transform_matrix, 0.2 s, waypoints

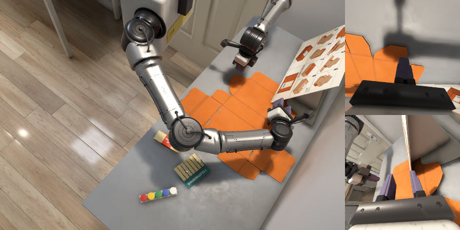R 606 -104 978, -11 95 -30, 86 -5 -50, 35. L 392 19 934, 0 0 -100, 20 98 0, 0. Base. Camera 449 -805 1893, -18 43 -88, 87 48 6
right matrix: 0.492 0.863 -0.114 0.606 0.314 -0.053 0.948 -0.104 0.812 -0.502 -0.297 0.978; gripper: 0.035
left matrix: -0.980 0.200 0.003 0.392 0.200 0.980 0.001 0.019 -0.003 0.002 -1.000 0.934; gripper: 0.000
base: 0.000 0.000 0.000

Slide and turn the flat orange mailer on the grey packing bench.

right matrix: 0.494 0.862 -0.114 0.603 0.314 -0.054 0.948 -0.103 0.811 -0.504 -0.297 0.976
left matrix: -0.980 0.201 0.001 0.389 0.201 0.980 0.003 0.020 0.000 0.003 -1.000 0.933
base: 0.014 -0.002 0.011
